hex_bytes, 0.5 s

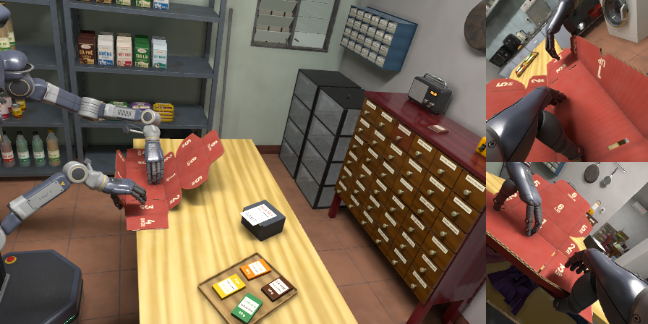R -286 869 1069, 29 95 12, 87 -32 37, 65, tips 15 7 124, 21 87 126, 4 87 126, -13 87 121, -27 90 109. L -265 891 1294, 2 100 -2, -30 2 95, 96, tips 16 9 123, 21 -106 124, 4 -107 125, -13 -107 122, -28 -104 102. Base. Camera 1727, 8 51 86, 99 -15 0

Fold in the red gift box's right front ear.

93FAC47E89D381280A52A8008008008008008008008008008008008008008008008008008008008008000008008008008008008007F380A802800800800800800800800800800
